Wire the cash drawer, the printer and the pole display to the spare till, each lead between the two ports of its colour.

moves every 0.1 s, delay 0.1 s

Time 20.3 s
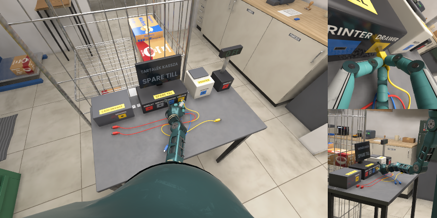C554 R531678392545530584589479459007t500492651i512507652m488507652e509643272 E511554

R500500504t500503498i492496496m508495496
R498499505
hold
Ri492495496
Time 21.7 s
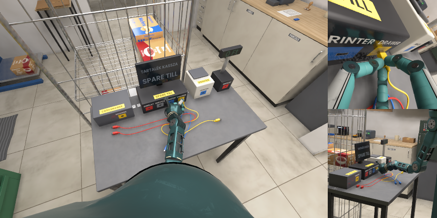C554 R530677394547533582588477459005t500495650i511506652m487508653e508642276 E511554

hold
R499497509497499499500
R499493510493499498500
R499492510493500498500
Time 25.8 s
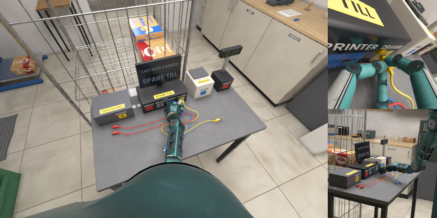C554 R529677396545529584589480459003t500502646i511506652m487508653e509641278 E511554

R504499498496491499500t500499500i501500500m499500500
R505499497494486498500t500498500i502501500m499500499
R507498496493484498500t500497500i502501500m499501499
R508498495493483498500t500497500m498501499
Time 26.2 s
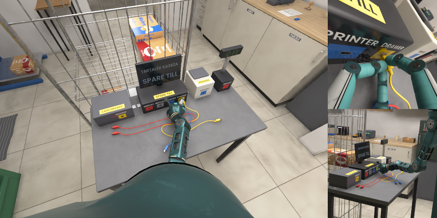C554 R530677394533533588593476474005t500500646i513507652m485509653e511642276 E511554

R507498495493482497500t500497500i503501499m498501499
R507499496493482497500t500498500i501501500
R507499496493483498500m498501500
R507498496493483498500t500497501
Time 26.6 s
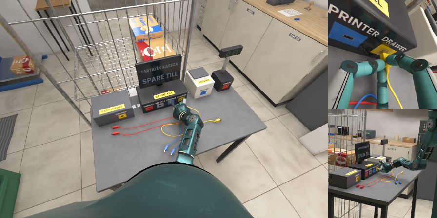C554 R532677393511541590596471501009t500496646i515508652m484509652e517640279 E511554

R506499497493483497500t500492503m499501501
R506499499493483497500t500490504m499500501
R506498501493483497500t500491504
R506498502493483497500
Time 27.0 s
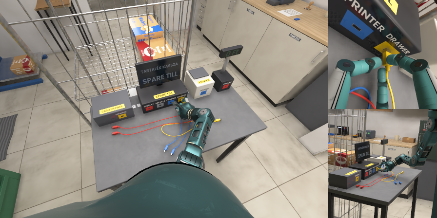C554 R533677392491550586591469528015t500488650i515509652m485509652e524634287 E511554

R506499503493483497500
R505498503493484498500
R504498502495490499500
R503499502498496499500
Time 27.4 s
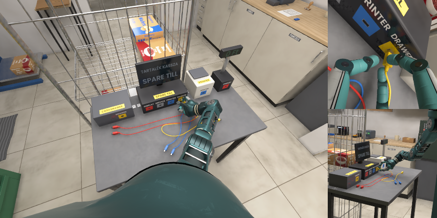C554 R534677392473558577581470551017t500484651i515509652m486508652e532624299 E511554

Rm497502502
Rt500501501i501500500m500500501
Rt500503501m504498500
Rm505497500
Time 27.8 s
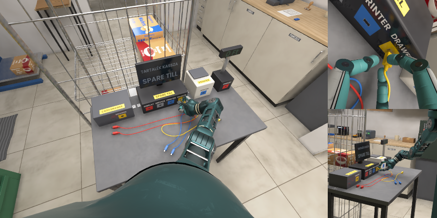C554 R534677392472559576580470552018t500485652i516509652m485509653e534621301 E511554

Rt500505500m505497499
Rt500505500m506497499
Rt500505500m506497499
Rm506497499
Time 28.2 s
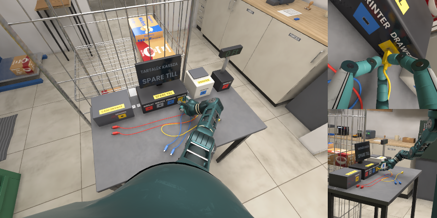C554 R534677392473559576580470552012t500490653i517510653m488507653e533621301 E511554

Rt500503498i495497498m506497497
Rt500508496i490494496m511494494
Rt500511494i486492493m515491491
Ri486492493
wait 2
R499499503
R498498505
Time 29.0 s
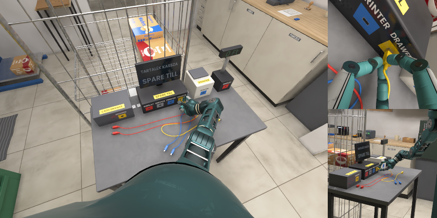C554 R534677392473559576580470552008t500492652i515509652m490506653e534621301 E511554

R498498506
R497498507
R497500508
R497502509
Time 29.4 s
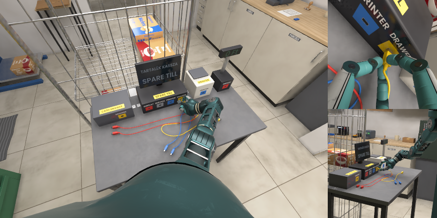C554 R534677393473559576580471552008t500492652i515509652m490506653e533620303 E511554

R497503509
R497502510
R496499510
R496496511
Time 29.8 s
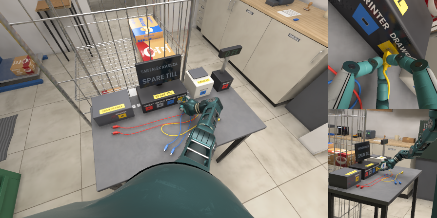C554 R534677394472559576580470552008t500492652i515509652m490506653e534619305 E511554

hold
R496497511
R496500512
R496503512
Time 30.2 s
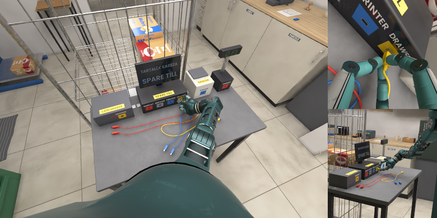C554 R534676394473560575580471552008t500492652i515508652m490506653e533619304 E511554

R496503512
R496502513
R495499513
R495497513
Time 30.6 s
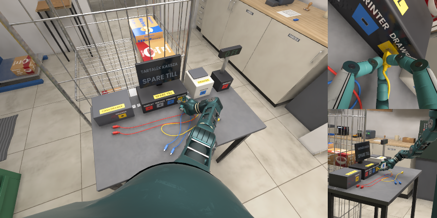C554 R534677394472559576580471552008t500492652i515509651m490506653e534618306 E511554

hold
hold
hold
R496497513
hold
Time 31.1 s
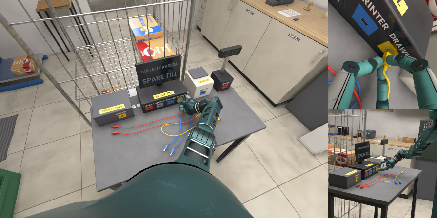C554 R534677394473560575580471552008t500492652i515508651m489506653e534619305 E511554

R496496512
hold
R495499512
R495501512
R495502512
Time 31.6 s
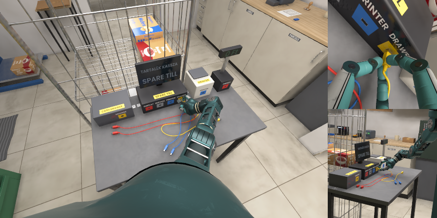C554 R534677394473560575580471552008t500492652i515508651m489506653e534619304 E511554

R495501512
R495498512
R495495511
hold
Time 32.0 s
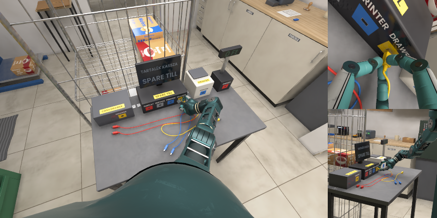C554 R534677394473559576580471552008t500492652i515508651m489506653e534619305 E511554

hold
R496499511
R496502511
R496503511
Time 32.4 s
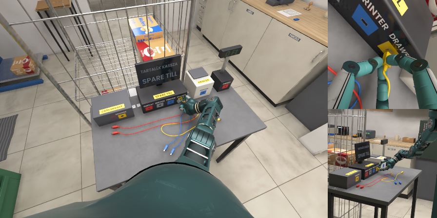C554 R534677394473560575580471552008t500492652i514508652m489506653e533619304 E511554

R495502511
R495499511
R495496511
hold
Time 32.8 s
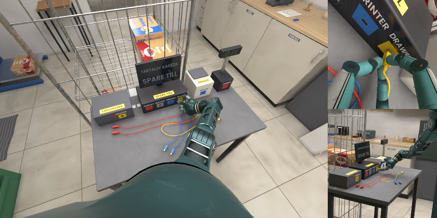C554 R534677394473559576580471552008t500492652i515508652m489506653e534619305 E511554

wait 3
R496496511
hold
hold
R496498511
R496501511
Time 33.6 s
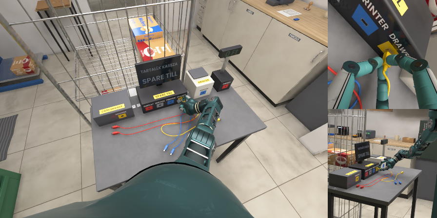C554 R534676393473560575580471552008t500492652i514508652m489506653e533619304 E511554

R496502511
R496501511
R495497511
R495494511
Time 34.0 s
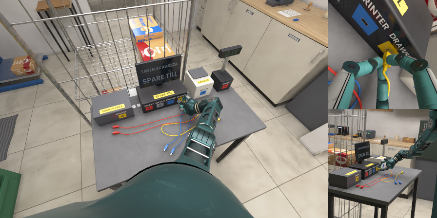C554 R534677394473559576580471552008t500492652i515508652m489506653e534619305 E511554

hold
hold
R496499511
R496502511
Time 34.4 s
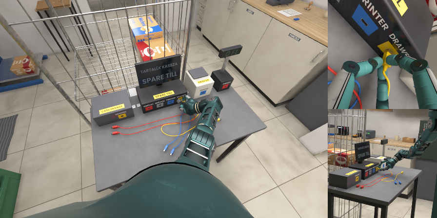C554 R534676393473560575580471552008t500492652i514508652m489506653e533620304 E511554

R496503511
R496502511
R496498511
R496495511
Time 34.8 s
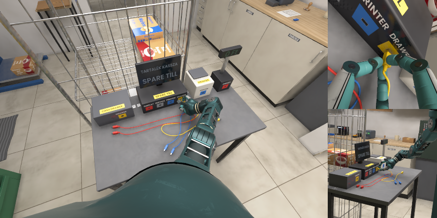C554 R534677394473559576580470552008t500492652i515508651m489506653e534619305 E511554

hold
hold
hold
hold
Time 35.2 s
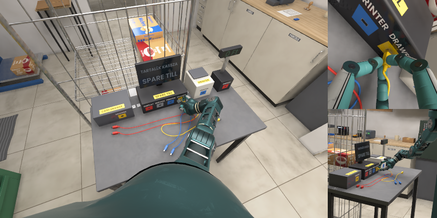C554 R534676393473560575580471552008t500492652i514508651m489506653e533619304 E511554

R496495511
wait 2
R496498511
R496501511
R496502511
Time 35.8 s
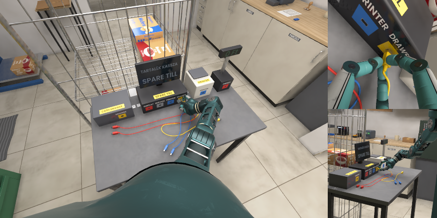C554 R534677394473560575580471552008t500492652i514508652m489506653e533619304 E511554

R496501511
R496497511
R496494511
R496493511
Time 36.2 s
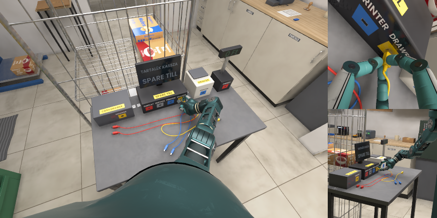C554 R534676394473560575580471552008t500492652i514508652m489506653e534619304 E511554

R496494511
R496498511
R496502511
R496503511
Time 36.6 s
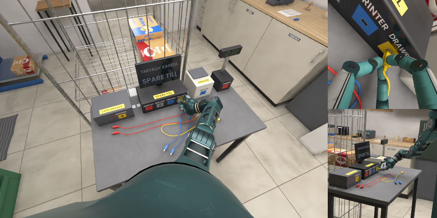C554 R534676394473560575580471552008t500492652i514508652m489506653e533619304 E511554

R496501511
R496498511
R496495511
hold
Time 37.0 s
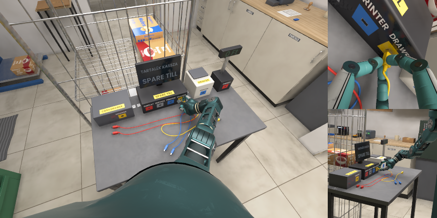C554 R534677394473560576580471552008t500492652i514508651m489506653e534619304 E511554

hold
hold
R496500507506503501500t500511494i486492493m517490490
R495503503509508502500t500512494
R494505501511511503500
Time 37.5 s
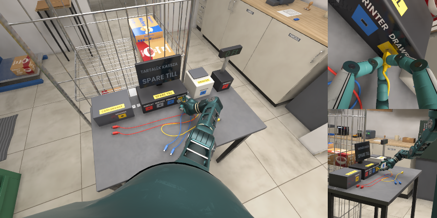C554 R534677393474558577581471550008t500492652i514508652m489506653e533621302 E511554

R493505501510511503500m517490490
R494503502507507502500
R495500504
hold
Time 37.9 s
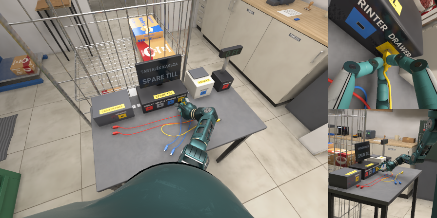C554 R533678392484547587589468534007t500493652i514508652m489506653e527631292 E511554

R497500506
R497502506
R496505506
hold
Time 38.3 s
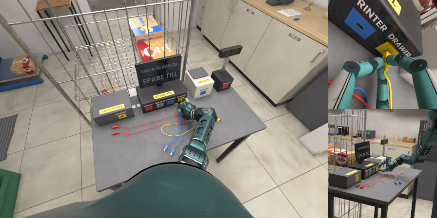C554 R533678393484546587589468533007t500493652i514508652m489506653e527631292 E511554

R497503506
R497500506
R496497506
R496497507
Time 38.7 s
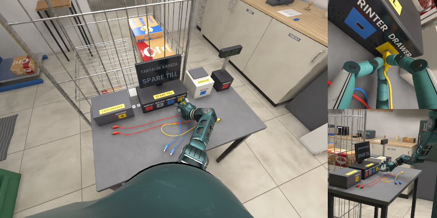C554 R533678393484546587589468533007t500493652i514508652m489506653e527631293 E511554

hold
R497502507
R497505507
R496505507
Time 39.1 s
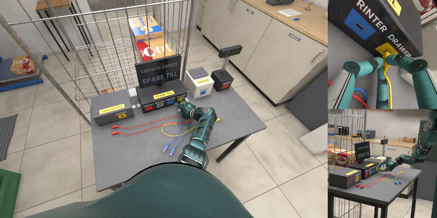C554 R532678393484546587589468533007t500493652i514508652m489506653e527631293 E511554

hold
R496501507
R496498507
R496498507
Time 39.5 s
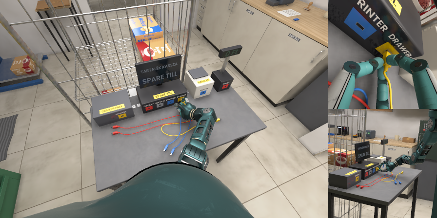C554 R532678394484546588589468533007t500493652i514508652m489506653e527630293 E511554

hold
hold
R496500506501502500500i485492492
R496500504502505500500
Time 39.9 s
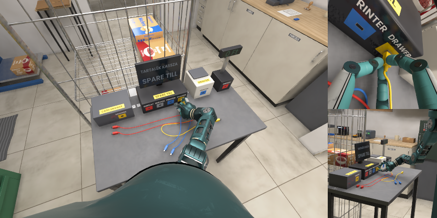C554 R532678393484546587589469533007t500493652i514508652m489506653e527631293 E511554

R495501503503507501500
R495501502504508501500
R495500504
R496499505
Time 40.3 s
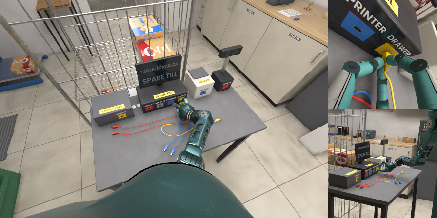C554 R532678393493543590592468522006t500494651i514508652m490506653e524634287 E511554

R497499506
R497499507
R496501508
R496504508
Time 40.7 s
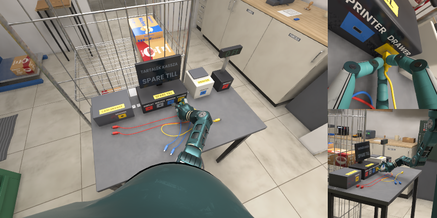C554 R531678393493543590592469522006t500494651i514508652m489506653e523635287 E511554

R496505508
R497504509
R496500509
R496496509
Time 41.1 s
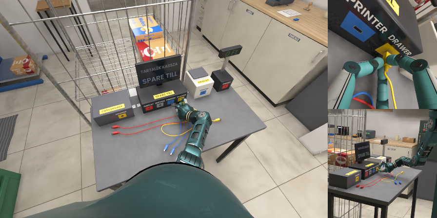C554 R531678394493542591592468522007t500494651i514508652m489506653e523635288 E511554

R496496509
hold
R496501509
R496505509
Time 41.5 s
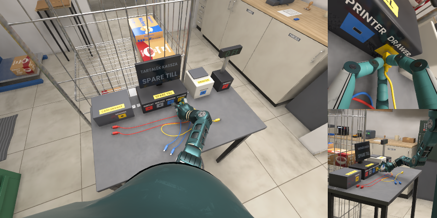C554 R531678394493543590592469522006t500494651i514508652m489506653e523635288 E511554

R496506510
R496504510
R496500510
R497497508
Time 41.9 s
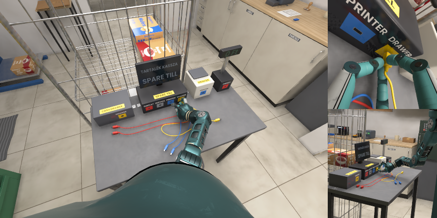C554 R531678395493542591592468522007t500494651i515508652m489506653e523634289 E511554

hold
hold
hold
R497497508
R496497509
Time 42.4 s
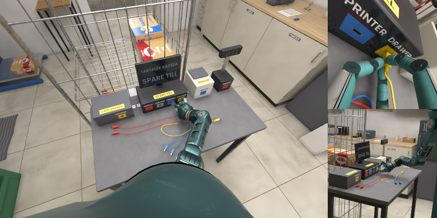C554 R531678394493543590592469522007t500494651i514508652m489506653e523634288 E511554

hold
hold
R497498509
R497500508
R498500504
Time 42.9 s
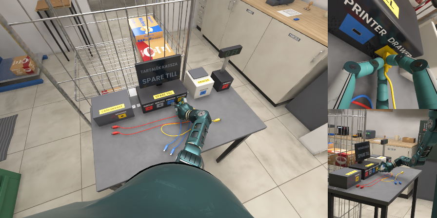C554 R531678395493543590592469522007t500494651i514508652m489506653e523634289 E511554

R500499499
R499499501
R498500504t500509495
R498500503t500504497i490494495m512493493
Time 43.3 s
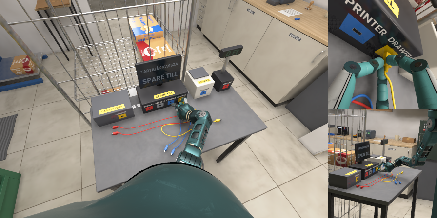C554 R531678393493542590592468522006t500494651i514508652m489506653e523635287 E511554

Rt500493500i497498499m501499498
R499500502t500487501i503502500m494503499
R500500501t500486502i504502501m493504500
R500500499t500491501m493504500
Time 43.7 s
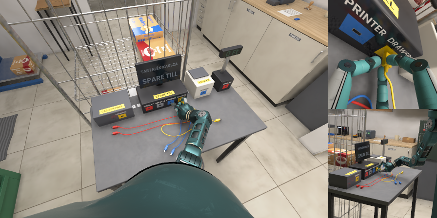C554 R531678394493542590592468522015t500485652i515509652m486508652e523634287 E511554

R500498497
R498494492m499501500
R498489488m501500500
R499485484
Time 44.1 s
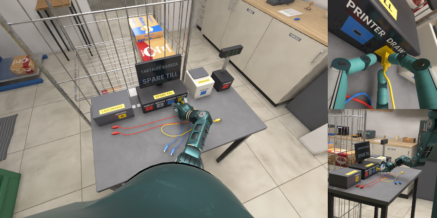C554 R531676392493542590592468522026t500479652i518510653m480512653e523635286 E511554

R501483480m505497498
R502485482500501500500
R504489486m512493493
R506491487m515491491
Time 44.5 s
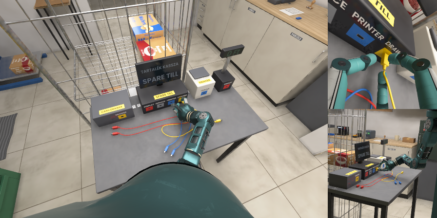C554 R530673386492543590592469523032t500479652i518510653m472516658e521638278 E511554

Rm517490490
R505492486m518489488
R498493484m515491490
R493497484m505497497
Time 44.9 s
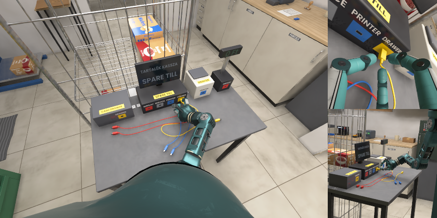C554 R531671386492542590592469522021t500479652i518510653m487507649e521639280 E511554

R494494481m495503504
R497487479m493504506
R500485482503504502500m494504505
R503489487505508505500
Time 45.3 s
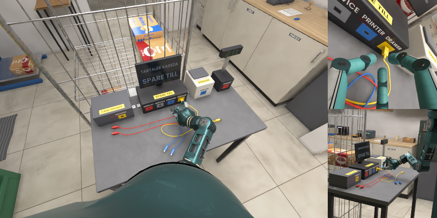C554 R529667376494542590592468521023t500479652i518510653m485509651e518642271 E511554

R505494491506511508500
R505496493507513510500
R506497493506514511500
R507497492506514512500
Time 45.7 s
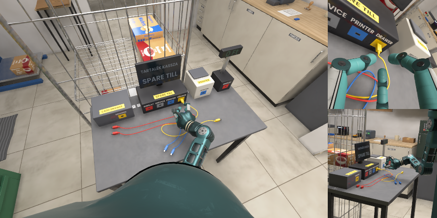C554 R531664373505534594598479503024t500479652i518510653m483510653e513645263 E511554

R509497491506514512500
R510498490505514512500
R511499491504514512500
R511500491504514513500
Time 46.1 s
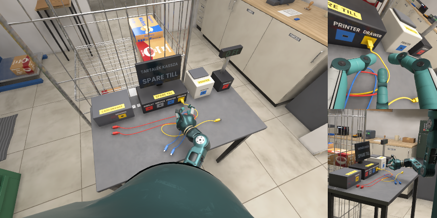C554 R536662369518529594598497482024t500479652i518510653m483510653e509646256 E511554

R511500491504514513500
R512500491504514513500
R513500492504514512500
R514501492504514512500
